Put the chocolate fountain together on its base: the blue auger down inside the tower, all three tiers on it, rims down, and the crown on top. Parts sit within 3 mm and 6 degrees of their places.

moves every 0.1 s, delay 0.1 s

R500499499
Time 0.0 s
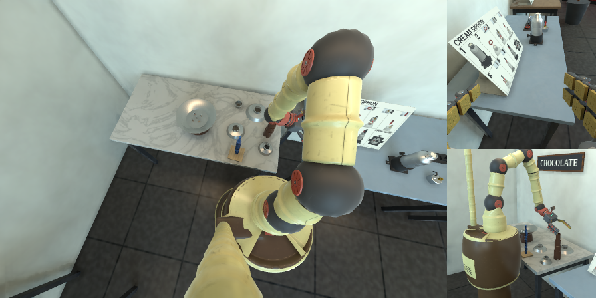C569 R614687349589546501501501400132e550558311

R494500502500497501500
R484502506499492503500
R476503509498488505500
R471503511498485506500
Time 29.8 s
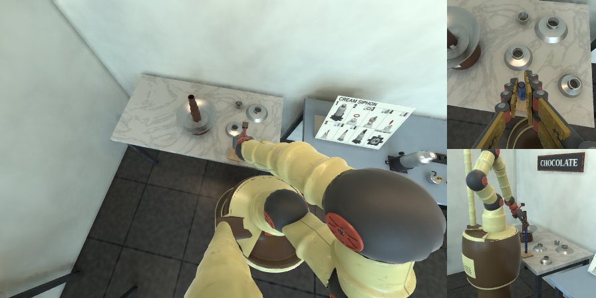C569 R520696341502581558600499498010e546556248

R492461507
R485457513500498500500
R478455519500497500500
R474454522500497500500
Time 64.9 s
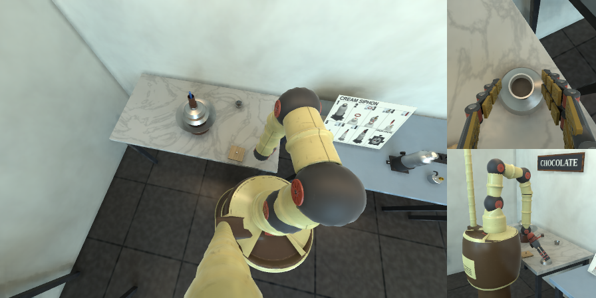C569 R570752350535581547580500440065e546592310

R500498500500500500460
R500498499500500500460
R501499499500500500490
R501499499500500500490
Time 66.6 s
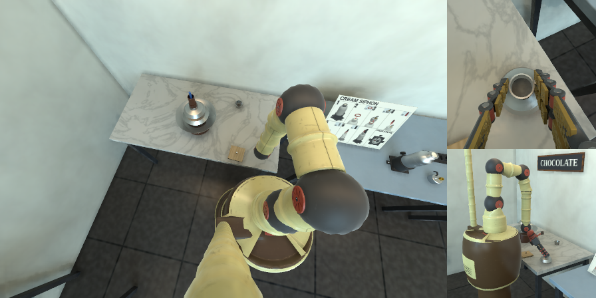C569 R568745350534581547581500441044e546587308

R468461515500491500500
R463463518500489500500
R462463519500489501500
R462463518500489501500
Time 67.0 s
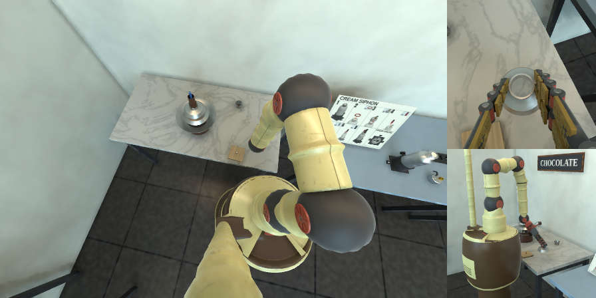C569 R554729358528581551588499453044e539573302

R461462517500489501500
R461462516501490501500
R462461516501490501500
R463460516500490500500
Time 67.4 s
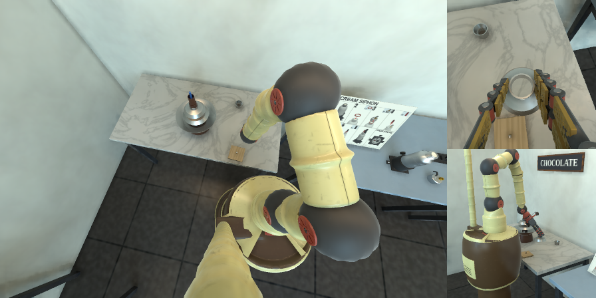C569 R538714364519581555594500467044e534560295

R462460516500491500500
R462461516500491501500
R462460515500492501500
R462460515500492501500
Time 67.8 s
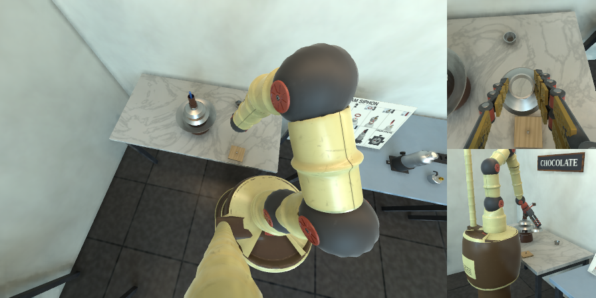C569 R521697371512581557598500480044e530548289

R462460515500492500500
R462461514500492500500
R461462515500492501500
R460463515501492501500
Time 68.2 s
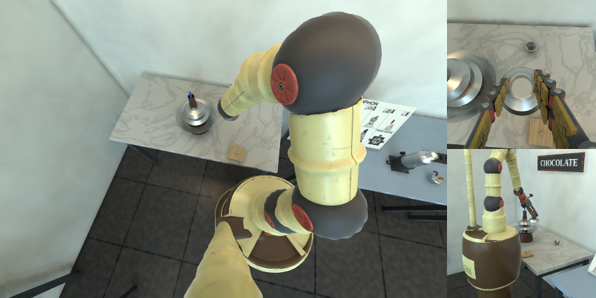C569 R505681377506582558600500491044e527538286

R459464515501493500500
R458466515500493500500
R456468516500493501500
R455472516500493501500
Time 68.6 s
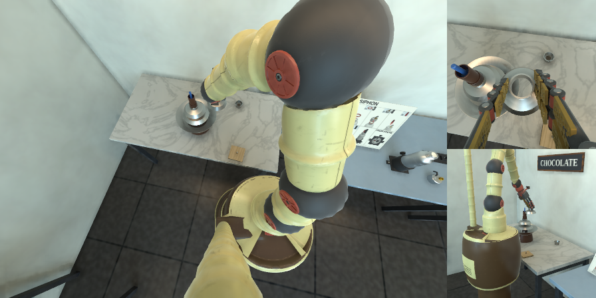C569 R486667384500582558600499501044e524532285

R454476517501493501500
R452481517501493501500
R453490517501493501500
R457498516501494501500
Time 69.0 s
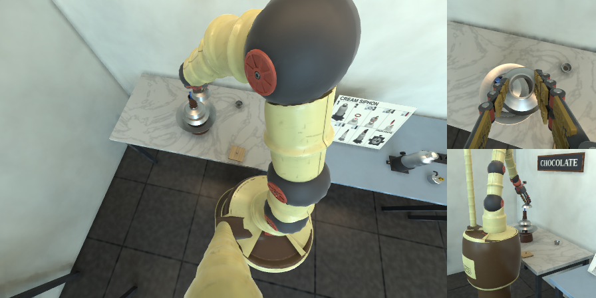C569 R466658392494582558599500511044e518533287

R468509511500496501500
R481517507500497501500
R493527502
R500532499
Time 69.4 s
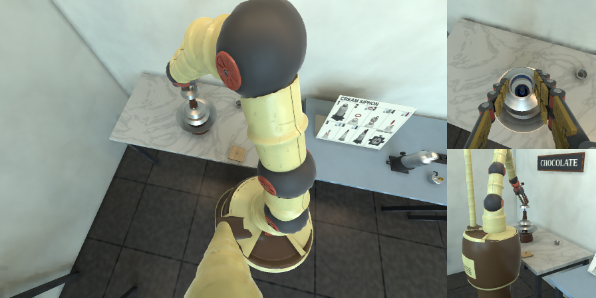C569 R453664397490582557599500517044e511538293

R503529498
R502520498501500500500
R502510498
hold
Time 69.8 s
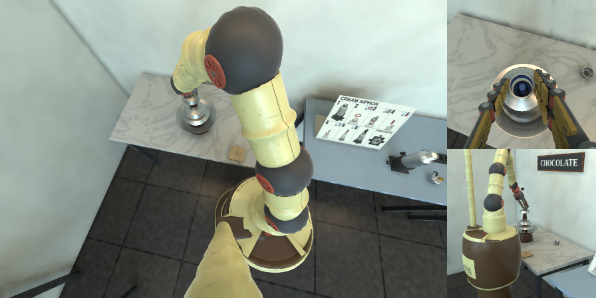C569 R453676396490581557599500517044e506543299

hold
R502498498
hold
R502499498
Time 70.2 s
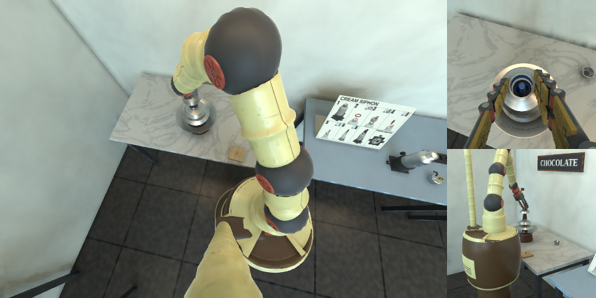C569 R453676396490581557599500517044e506544299

hold
hold
hold
R501501499
R501504499
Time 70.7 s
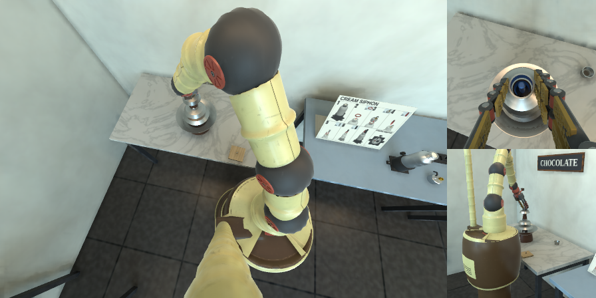C569 R453676396490581557599500517044e506544299

R501507499
R501507499
R502508498e492507510
R502509498
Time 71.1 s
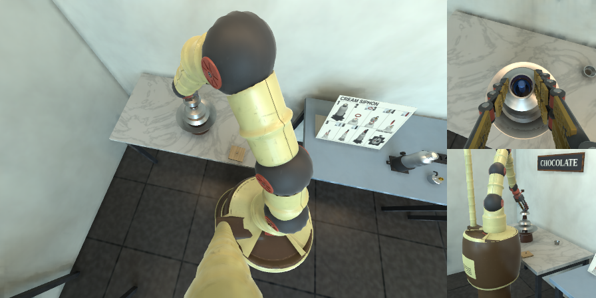C569 R453680396490581557599500517044e505546301

R501513499
R502518498
R502518499
R501515499
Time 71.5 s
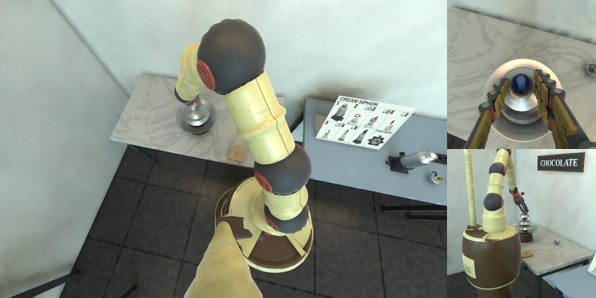C569 R453688396490581557599500517044e502550304

R501511498
R502507498
hold
hold
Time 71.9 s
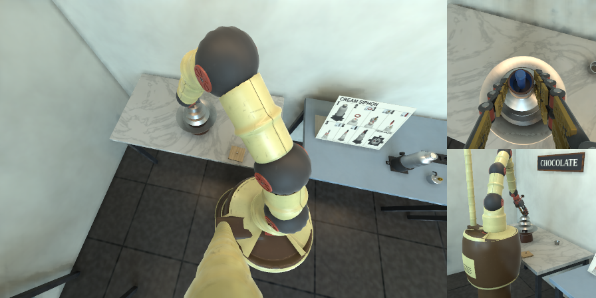C569 R453693396490581557599500517044e501554306

hold
R501499499500500500521
hold
hold
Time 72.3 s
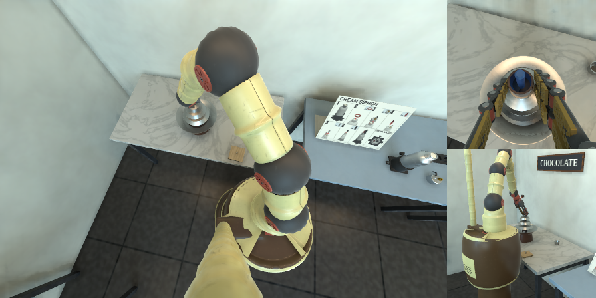C569 R453693397490581557599500517044e501554306

hold
hold
hold
hold
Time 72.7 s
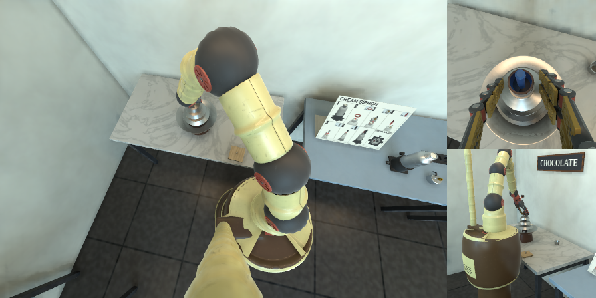C569 R453694396490581557599500517065e501554306

hold
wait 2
R503489492
R505480485500500500540
R510476479500500500540
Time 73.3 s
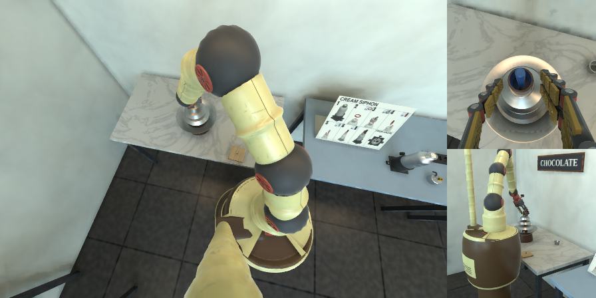C569 R454691394490581557599500517065e501553305

R517481476500501500540
R528489478501502500540
R537498483501504500540
R544506491500506500538
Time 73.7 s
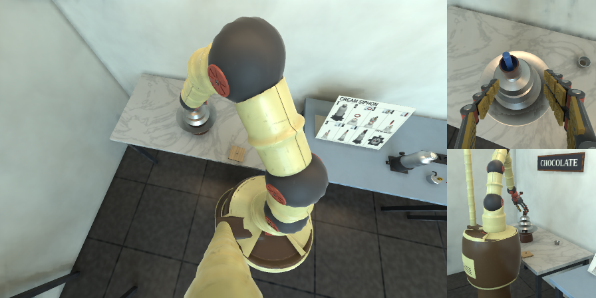C569 R463684386491581558599500515082e507545297

R548513500500508500500
R548520509501509500500
R545524516501509500500e505518522
R542526521501509499500e503520530
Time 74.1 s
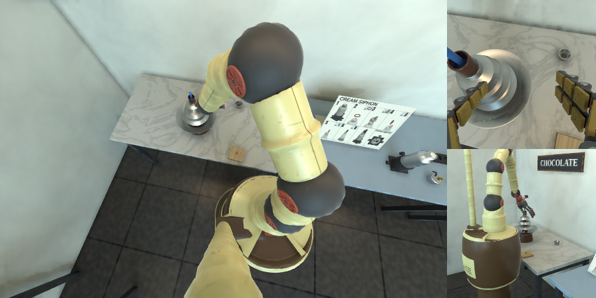C569 R482691388497580560600501503116e514547298

R539529524502509499500
R536531526502508500500
R534530527502508500500
R532532527502507499500
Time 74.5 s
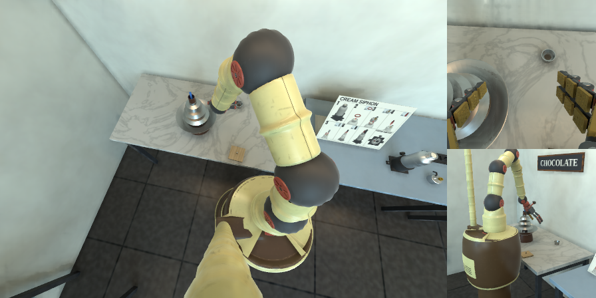C569 R498705399505579561600501491116e516557309

R529534528502506499500
R528535528502506500500
R527536528502506500500
R525537527502505499500
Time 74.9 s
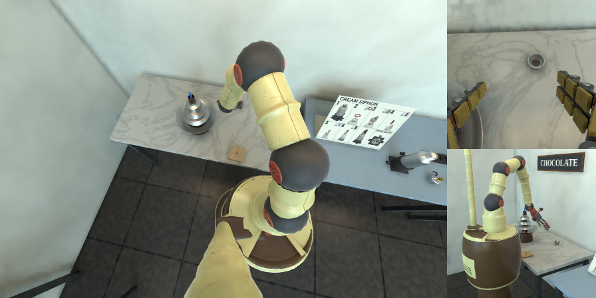C569 R510721411511578561598500482116e519571322

R524538526502505499500
R523539526502505500500
R521539526502504500500
R518538525502503500500
